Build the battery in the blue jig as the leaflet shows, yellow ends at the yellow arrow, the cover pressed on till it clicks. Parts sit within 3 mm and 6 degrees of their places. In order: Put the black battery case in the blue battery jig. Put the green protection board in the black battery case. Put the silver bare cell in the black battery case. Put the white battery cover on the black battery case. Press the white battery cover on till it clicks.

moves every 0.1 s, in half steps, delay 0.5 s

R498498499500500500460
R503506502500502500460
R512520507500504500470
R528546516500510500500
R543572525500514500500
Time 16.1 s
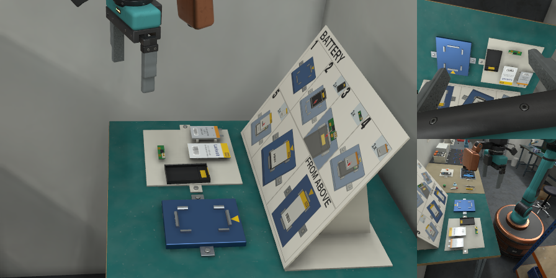C533 R476618474500600500449500586110

R554594530500520500500
R558606531500522500500
R558612531500522500500
R557614530501522498500
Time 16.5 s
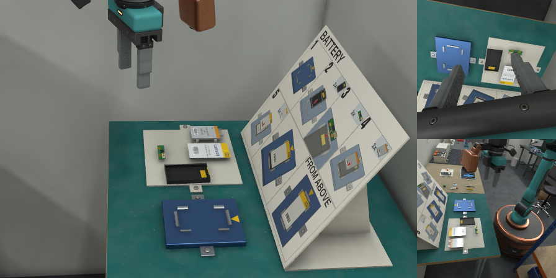C533 R477619475500600500451500587065

R555616529501522498500
R551618528501524498500
R548620527501524498500
R545622524501522498500
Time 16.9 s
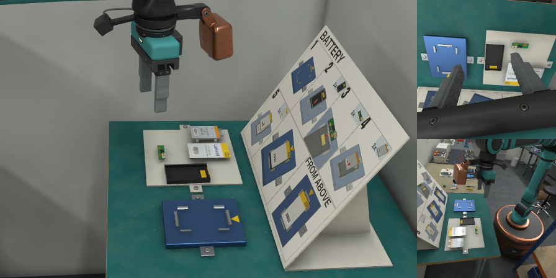C533 R486634479499600500460500592065

R538610521501520498500
R527590515500516500500
R516560510
R507532503500506500500
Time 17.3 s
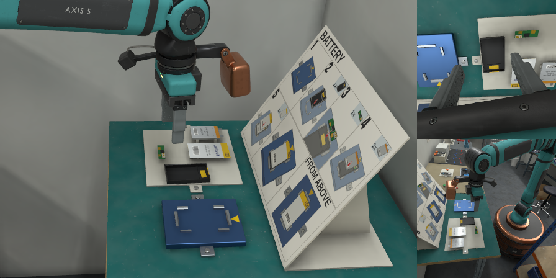C533 R495653484500600500472500596065

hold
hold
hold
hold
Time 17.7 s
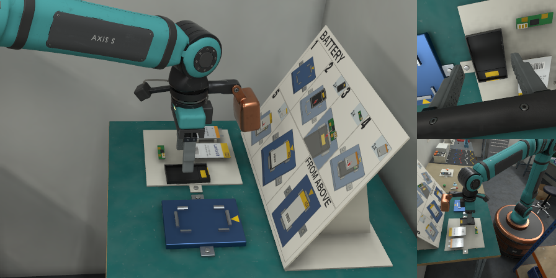C533 R501670488500600500482500598065

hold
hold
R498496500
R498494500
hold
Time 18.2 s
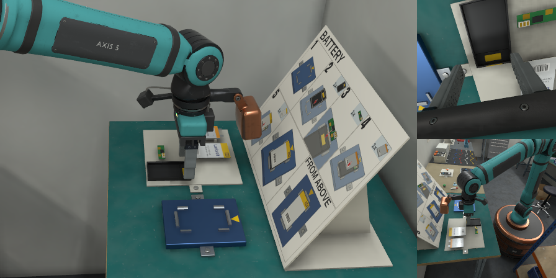C533 R501673488500600500484500599065

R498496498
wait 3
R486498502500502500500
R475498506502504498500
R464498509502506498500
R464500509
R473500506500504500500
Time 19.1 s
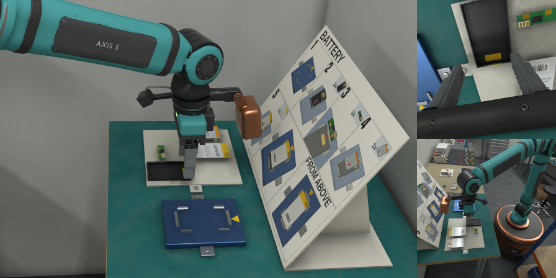C533 R501673488500600500484500599065

hold
hold
hold
hold
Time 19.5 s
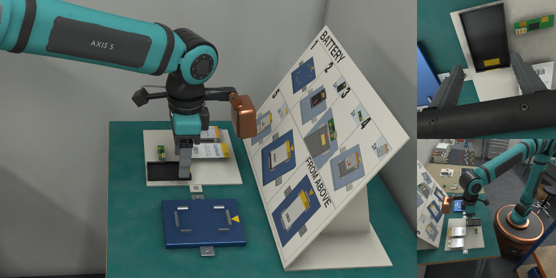C533 R499673489500600500486500599065

R498508500
R498518500
R498524500
R498520500
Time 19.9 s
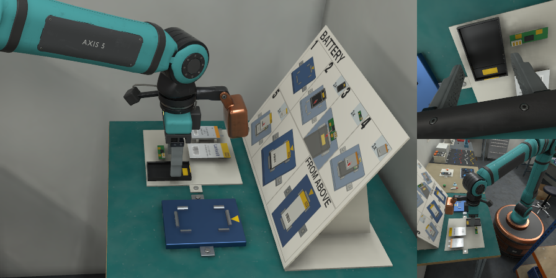C533 R495673490500600500487500599065

hold
hold
hold
hold
R500498500500502500485
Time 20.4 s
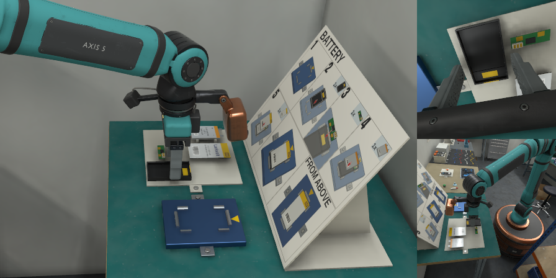C533 R495676490500600500487500599065

hold
hold
R498498498
hold
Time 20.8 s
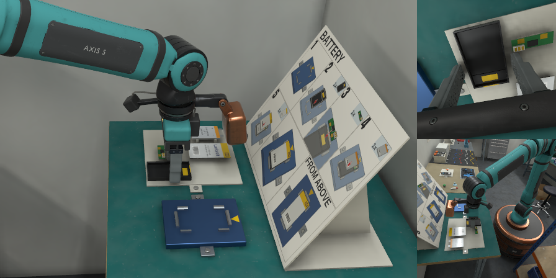C533 R495677490500600500487500599065

R498498498500500500497
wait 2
R500480498
R503462490
R519450456
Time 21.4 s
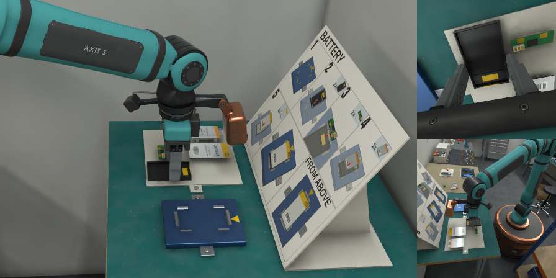C533 R495677490500600500488500599053

R536450420
R550462387
R557476372500498500500
R560492364
R560504366
R551514385
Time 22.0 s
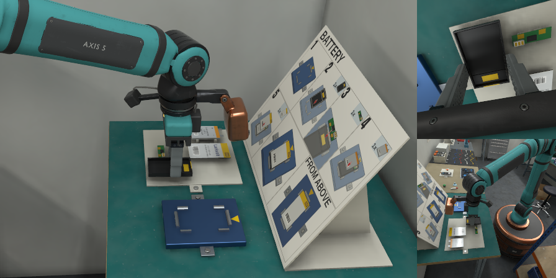C533 R496673488500600500488500599053

R537518412
R523514446
hold
hold
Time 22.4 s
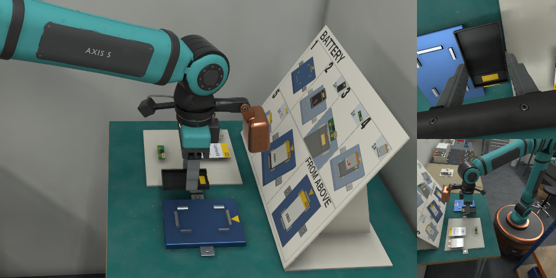C533 R505669470500600501488499599053

hold
hold
hold
R498504500
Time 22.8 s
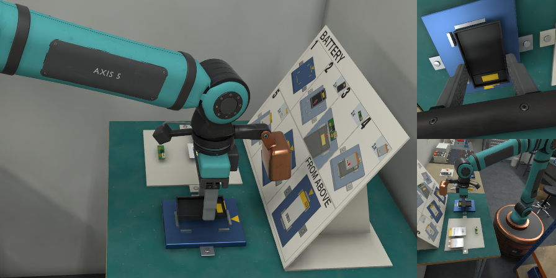C533 R512671454500600501487499599053

R500510498
R500516498
R500518500
R498514500
R498510500
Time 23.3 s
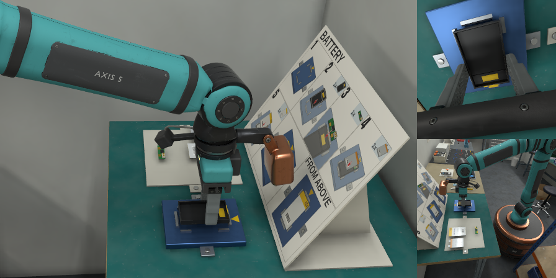C533 R512672453500600500487500599053

hold
hold
hold
hold
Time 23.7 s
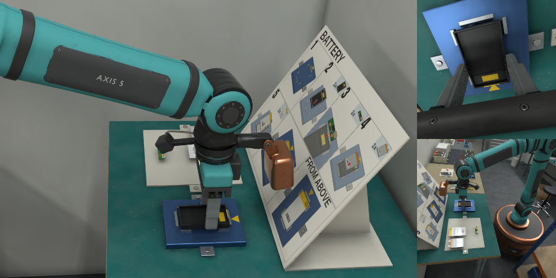C533 R513675453500600500487500599053

R498500500500500500510
R498500500500500500508
R498498500
hold
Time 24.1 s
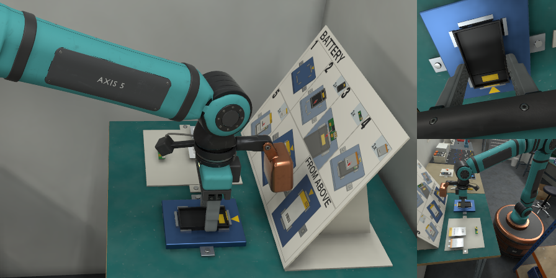C533 R512676453500600500487500599053

hold
hold
R498482504
R492466513
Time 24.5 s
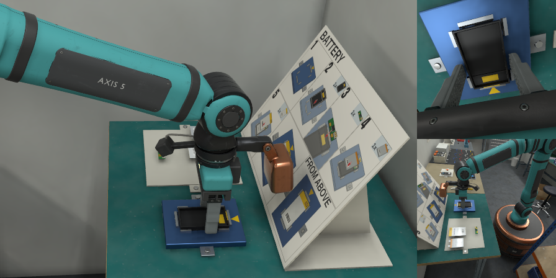C533 R513676453500600500487500599061

R476458545
R457462581
R444472612
R438480625500500500460
R435490631500500500460
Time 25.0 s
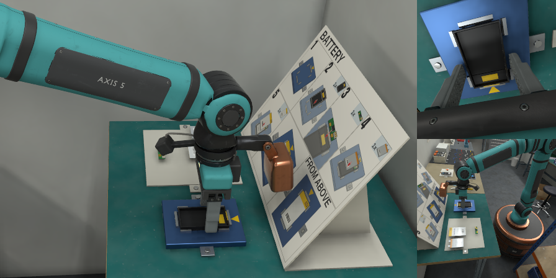C533 R512675453500600500487500599061

R433498631500500500467
R433506633
R436512627502500500500
R444516608
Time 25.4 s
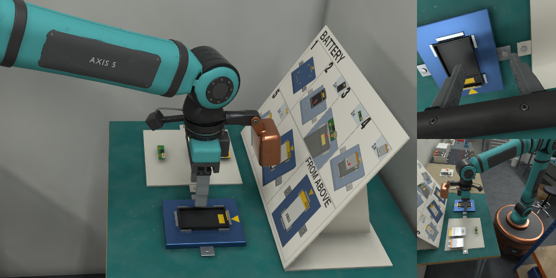C533 R506669466500600500487500599061

R457518583
R473512551
R487506525
hold
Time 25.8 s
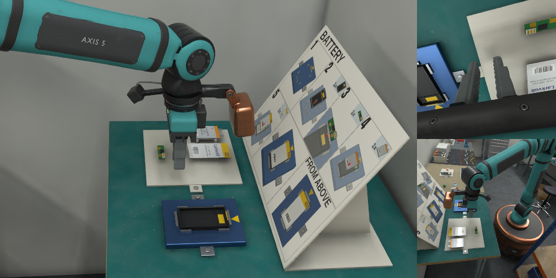C533 R496669487500600499487501599020

hold
hold
R498508500
R498518500
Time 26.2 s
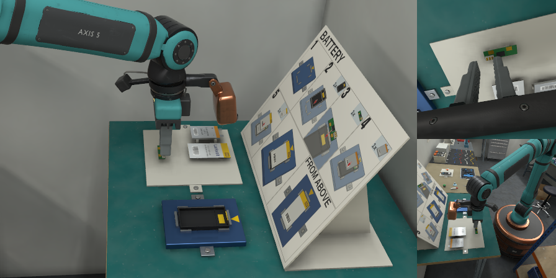C533 R490672500500600500487500599020

R498520502
R498518500
hold
hold
hold
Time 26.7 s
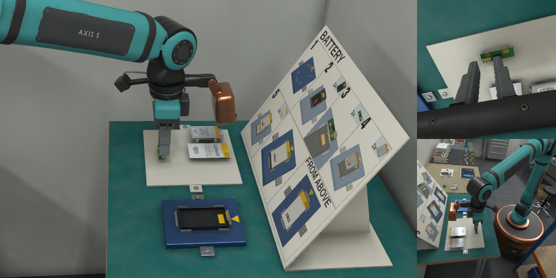C533 R490673500500600500487500599020

hold
R500498500500500500489
hold
hold
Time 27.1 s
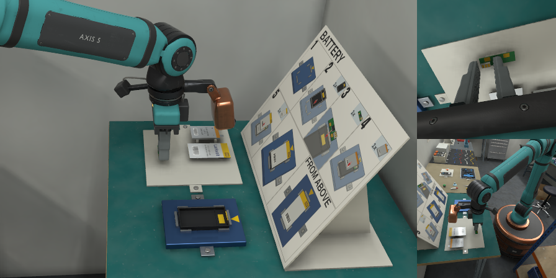C533 R489676500500600500487500599020

R498498498
hold
hold
R498482498
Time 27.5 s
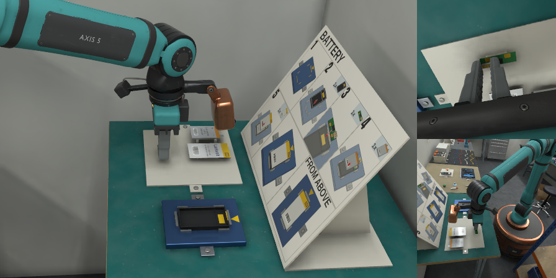C533 R489676500500600500487500599012

R503466490
R521458462
R541460429
R557470400
R564478389
R567486384
R569492382
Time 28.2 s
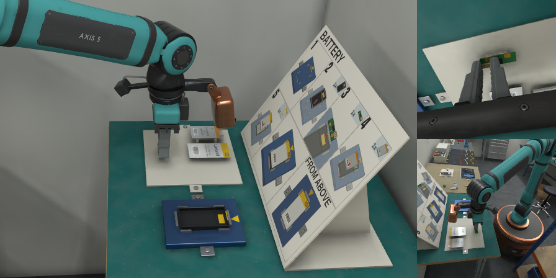C533 R490674500500600500487500599012

R569498382
R569500382
R569504382
R567508384
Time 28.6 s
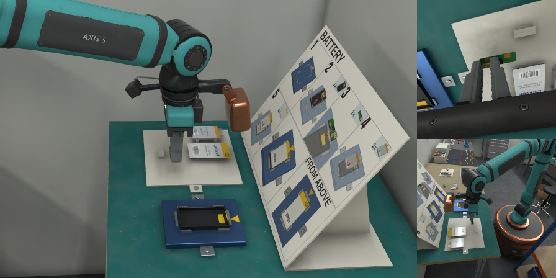C533 R497669487500600500487500599012

R555510400
R542510423
R524508453
hold
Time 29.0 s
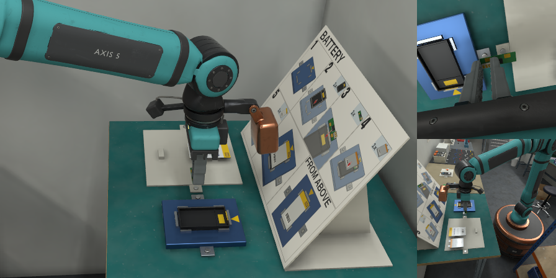C533 R508669469499600501487499599012

hold
R500498498
hold
hold
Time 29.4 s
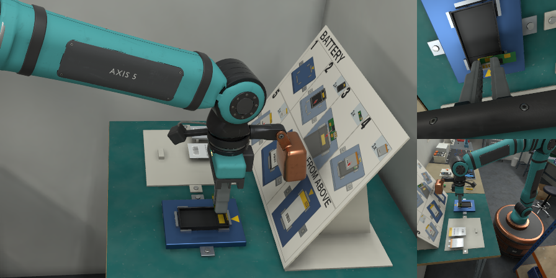C533 R518670453499600501487499599012

R498504500
R498510500500498498500
R498516500
R498516500
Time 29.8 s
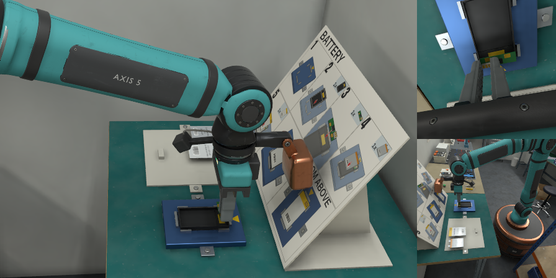C533 R520671450500600500487500599012

R500512500
R500508500
hold
R500500500
hold
